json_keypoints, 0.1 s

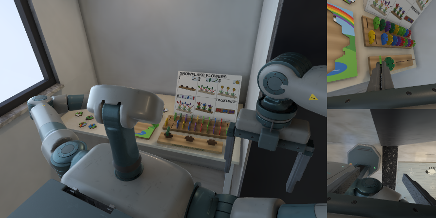R 185 -276 422, 0 0 -100, 0 -100 0, 128. L 630 279 123, 43 -57 -70, 11 -73 67, 3. Base. Camera -216 -247 845, 74 40 -54, 44 -89 -5
{"right": {"points": [184.8, -275.6, 541.7, 184.5, -201.5, 421.7, 184.6, -349.5, 421.6]}, "left": {"points": [578.6, 347.8, 207.2, 631.2, 270.4, 131.1, 628.6, 287.6, 115.4]}, "base": [0.0, 0.0, 0.000]}

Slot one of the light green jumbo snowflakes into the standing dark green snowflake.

{"right": {"points": [185.7, -275.8, 541.4, 185.3, -201.7, 421.4, 185.4, -349.7, 421.3]}, "left": {"points": [579.7, 336.8, 181.0, 632.0, 256.7, 107.9, 629.8, 271.0, 93.5]}, "base": [-0.1, 0.0, 0.000]}
